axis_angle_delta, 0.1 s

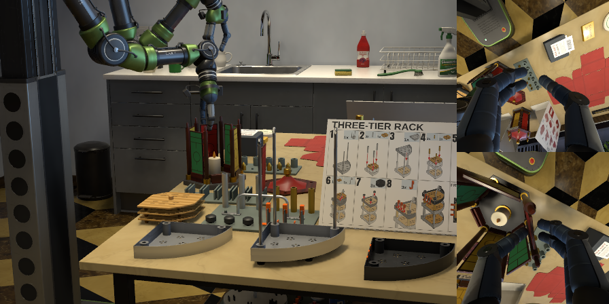R 442 155 180, -8 13 -99, -50 85 15, 15, tips 0 -16 145, 12 16 146, -12 16 146. L 403 401 414, 0 0 -100, 49 87 0, 18, tips 0 18 145, 12 -17 146, -12 -17 146. Base. Camera 1209 -2120 639, -29 93 -22, 96 29 -2

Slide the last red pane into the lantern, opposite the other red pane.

right position: 0.0 0.0 0.2; gripper: 1.8; thumb: 0.0 -0.2 0.1; index: 0.0 0.1 0.0; middle: 0.0 0.1 0.0
left position: 0.0 0.0 0.0; gripper: 1.8; thumb: 0.0 0.0 0.0; index: 0.0 0.0 0.0; middle: 0.0 0.0 0.0
base: 0.0 0.0 0.0
